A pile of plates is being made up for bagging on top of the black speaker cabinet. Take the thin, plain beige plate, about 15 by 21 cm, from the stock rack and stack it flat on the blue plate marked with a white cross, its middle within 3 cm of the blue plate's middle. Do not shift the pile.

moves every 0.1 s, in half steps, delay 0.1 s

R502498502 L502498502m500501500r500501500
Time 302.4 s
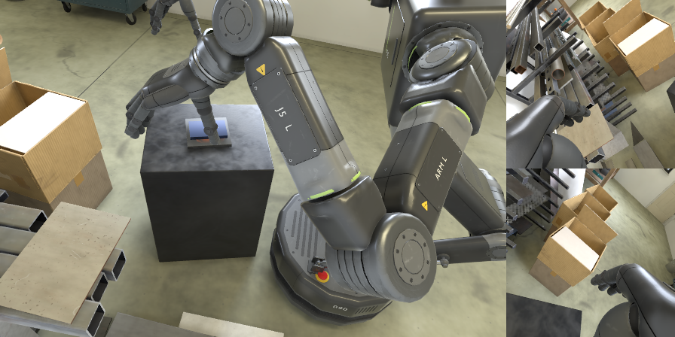C546 R463596453500600500402500519096t515488623i521606624m504606625r487607622l472604602e535565510 L480588350500600500598500481096t515512623i521394624m504394625r487393622l472396602e548585299

L502500502498502500500t500494501i500506501m500506500r500506500l500504502
L499502504494504497500t500489501i500511501m500512500r500512500l500509504
L493510505489510496500t500489501i500512501m500512500r500512500
L488518508483518493500t500488500i500512500m500512500r500512500
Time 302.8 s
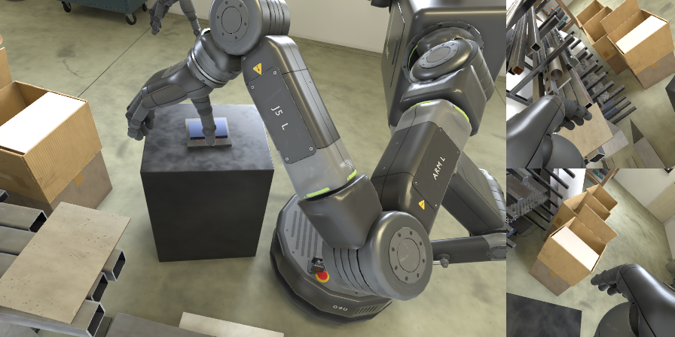C546 R463596453500600500402500519096t515488623i521606624m504606625r487607622l472604602e535565510 L479589351502600496597497477081t515502624i521405626m504405625r487404622l472403606e546585300

L484528511476526487500t500488500i500511500m500512500r500512500l501505503
L477536516470532484500t500488500i500511500m500512500r500512500l501510503
L474544517465536483500t500488500i500511500m500512500r500512500l501515502
L474546517463538483500t500499500i500502500m500503500r500505500l500510501e457496535
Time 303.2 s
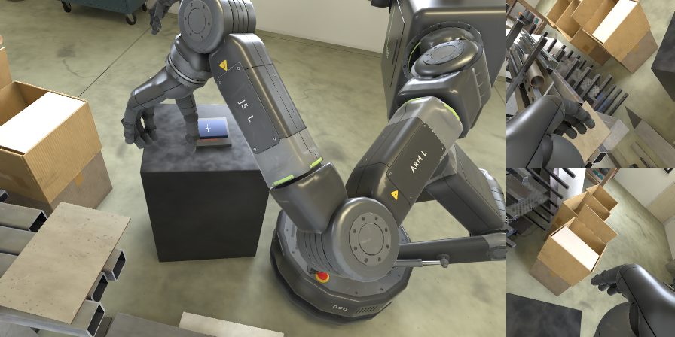C546 R463596453500600500402500520096t515488623i521606624m504606625r487607622l472604602e535565510 L475597352509596474589480458052t515488624i521420626m504420625r488420622l473415609e537587307

R504496501 L472548517461540482500t500492499i500504499m500502499r500505500l500507500e459488533
L473548515463540483500t500499500i500504500m500503500l500502500
L475548516463540481500t500496500i500505500m500505500r500503500l500503500
L474550517461540480500t500497500i500502500m500501500l500502500
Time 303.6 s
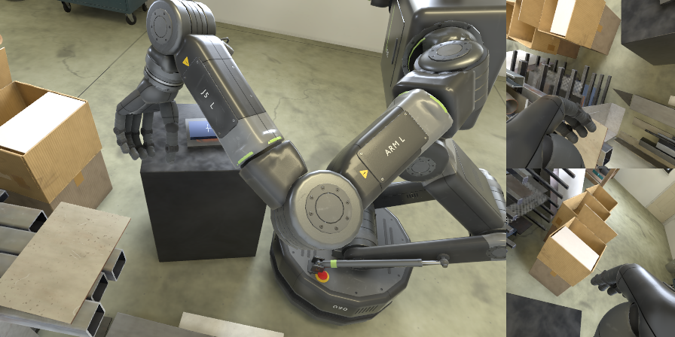C546 R463596453500600500402500520096t515488623i521606624m504606625r487607622l472604602e535565510 L469607354510583445569454444044t515484624i521425625m504424625r488424622l473421609e528585316

L474550517461542482500t501484498i500507499m500503499
L477550516463540483500t500499500i500501500m500501500
L477550514463540483500t500496500i500503500m500503500
L477550514463540483500t499506501i500497501m500500501
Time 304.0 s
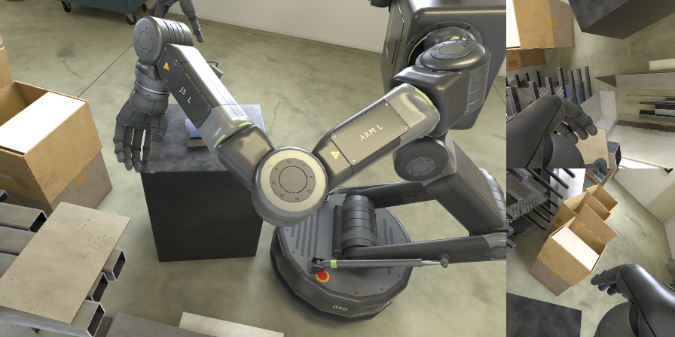C546 R463596453500600500402500520096t515488623i521606624m504606625r487607622l472604602e535565510 L462618357500563422544430444035t515477624i521428625m504426625r488425622l473423609e521587326

L477550514461542480500i500498500
L479550512463540481500
L480552510463540481500t500502500
L480552506463540483500
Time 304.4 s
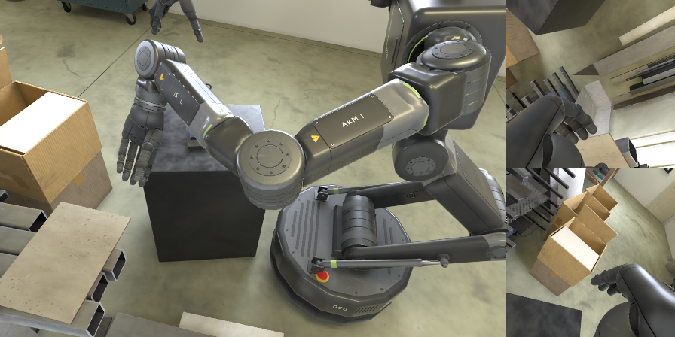C546 R463596453500600500402500520096t515488623i521606624m504606625r487607622l472604602e535565510 L457628358485542411520413455039t515480624i521426625m504426626r488425622l473423609e518588333

L481550503463540483500
L484550499465538483500
L485546495472532487500
L488542490480522490500
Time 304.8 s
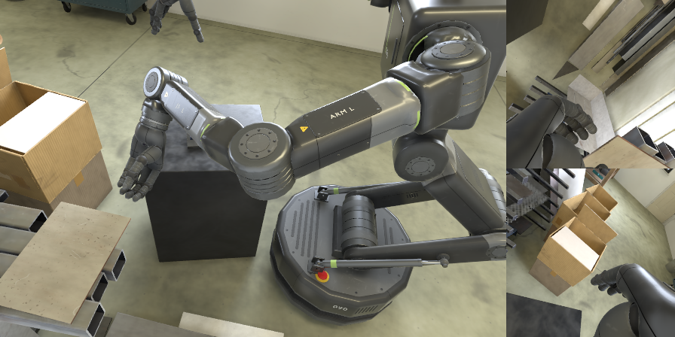C546 R463596453500600500402500520096t515488623i521606624m504606625r487607622l472604602e535565510 L452638358463521409498402478039t515481624i521426625m504426626r488425622l473423609e516591341

L492532490489512494500
L494522491
L497510493
hold
